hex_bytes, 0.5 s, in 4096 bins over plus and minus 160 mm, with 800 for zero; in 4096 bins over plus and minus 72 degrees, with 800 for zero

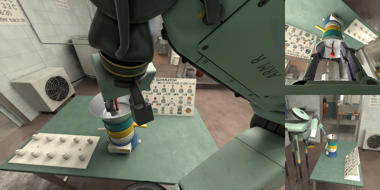R -55 170 200, -21 88 43, -90 0 -44, 45. Base. Camera 587, 0 58 81, 100 0 0

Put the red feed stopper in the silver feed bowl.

done
